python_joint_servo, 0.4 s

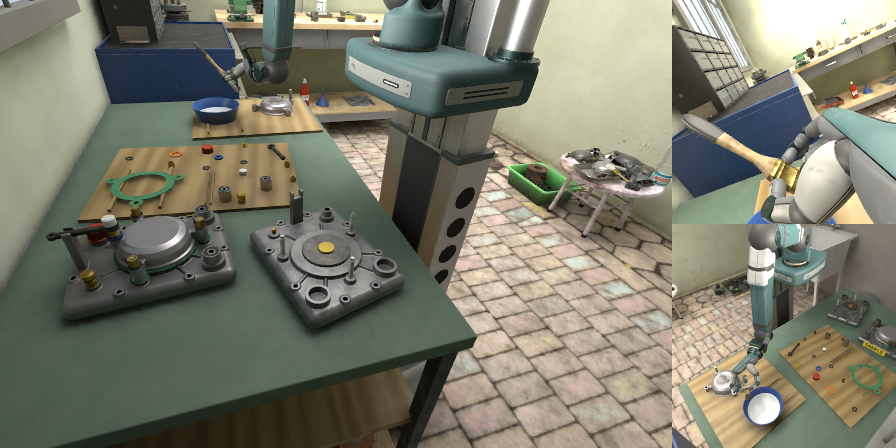R joints 73 65 106 -65 74, 286 -600 934, 77 -52 -38, -54 -84 5, 11, tips 17 28 108, 18 63 109, 6 45 62. Torso joints 747. Base. Camera 558 629 1251, -41 -69 -59, -88 47 6
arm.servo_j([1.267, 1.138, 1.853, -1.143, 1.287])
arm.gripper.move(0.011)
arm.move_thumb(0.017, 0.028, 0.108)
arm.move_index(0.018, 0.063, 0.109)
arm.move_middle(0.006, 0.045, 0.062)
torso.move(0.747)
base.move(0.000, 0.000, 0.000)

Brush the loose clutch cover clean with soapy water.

arm.servo_j([1.420, 1.151, 1.885, -1.225, 1.342])
arm.gripper.move(0.000)
arm.move_thumb(0.017, 0.039, 0.101)
arm.move_index(0.021, 0.048, 0.101)
base.move(0.000, 0.000, 0.001)
